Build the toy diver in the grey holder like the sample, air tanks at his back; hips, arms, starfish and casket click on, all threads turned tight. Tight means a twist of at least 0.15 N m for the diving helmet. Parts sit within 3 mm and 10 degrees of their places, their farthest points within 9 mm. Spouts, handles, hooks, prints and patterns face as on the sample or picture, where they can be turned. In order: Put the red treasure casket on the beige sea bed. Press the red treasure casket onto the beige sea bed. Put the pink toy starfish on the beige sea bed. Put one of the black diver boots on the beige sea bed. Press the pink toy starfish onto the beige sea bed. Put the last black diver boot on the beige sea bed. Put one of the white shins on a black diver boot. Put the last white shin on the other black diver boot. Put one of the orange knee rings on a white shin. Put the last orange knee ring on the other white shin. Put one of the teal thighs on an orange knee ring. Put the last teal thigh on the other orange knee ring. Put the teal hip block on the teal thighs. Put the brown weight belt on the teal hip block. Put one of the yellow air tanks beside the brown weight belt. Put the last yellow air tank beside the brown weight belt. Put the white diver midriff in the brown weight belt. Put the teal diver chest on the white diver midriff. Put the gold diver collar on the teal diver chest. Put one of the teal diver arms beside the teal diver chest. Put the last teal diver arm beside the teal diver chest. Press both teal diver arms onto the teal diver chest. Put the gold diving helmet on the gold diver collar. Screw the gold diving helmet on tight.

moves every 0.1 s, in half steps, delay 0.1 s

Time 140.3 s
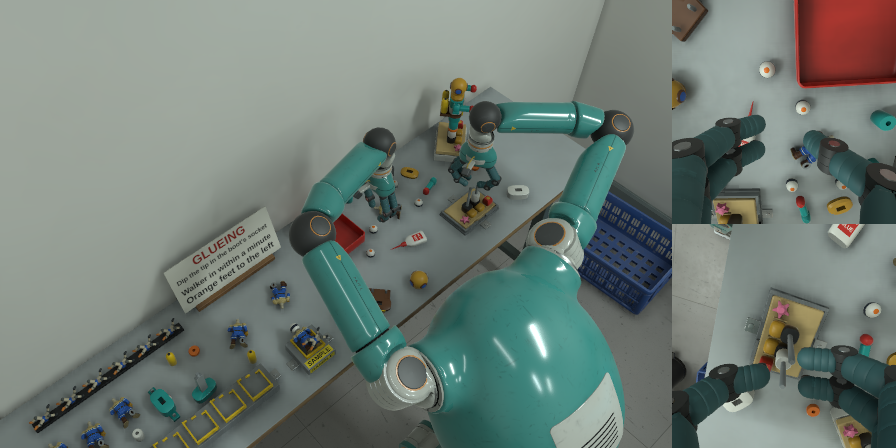C553 R580834532500600500412500548019t500481630i512517631m488517631e653786530 L513836514500600501443500582030t500524645i512477647m488477647e476773446

L391508452498516500500
L391508452498516500500
L393508452500516500500e443506431
L393508452500518500500e451506435
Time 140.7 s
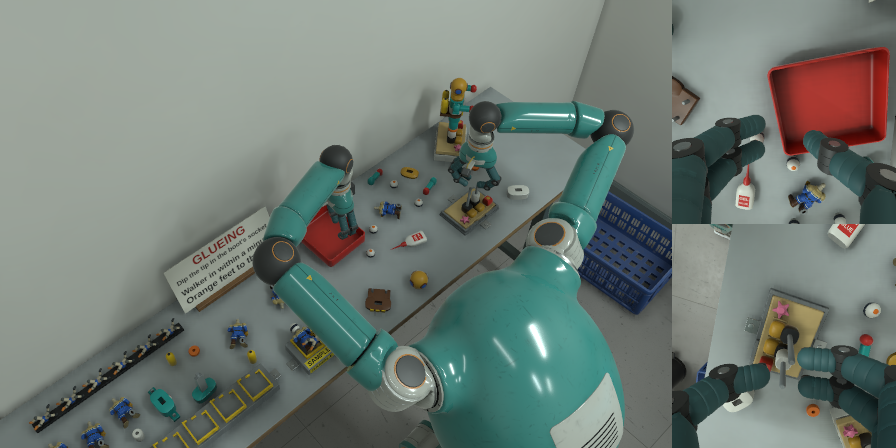C553 R580834532500600500412500548019t500481630i512517631m488517631e653786530 L492838504501600500453500588030t500524645i512477647m488477647e464774435

L393508452500518502500e455512435
L391508452500516502500e461512435
L391508450498516500500e467512438
L393508448500516500500
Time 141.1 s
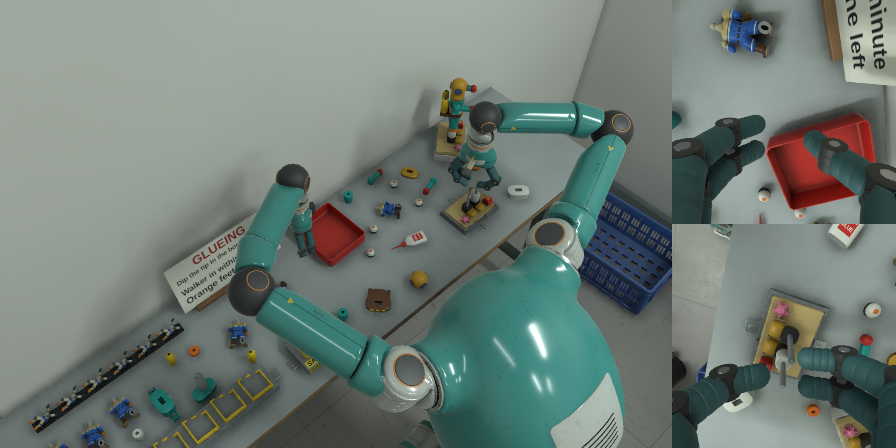C553 R580834532500600500412500548019t500481630i512517631m488517631e653786530 L465840492500600500466500594030t500524645i512477647m488477647e452777416

L395510444500518500500
L399508437500518502500
L405508431500518502500
L413508421500518500500
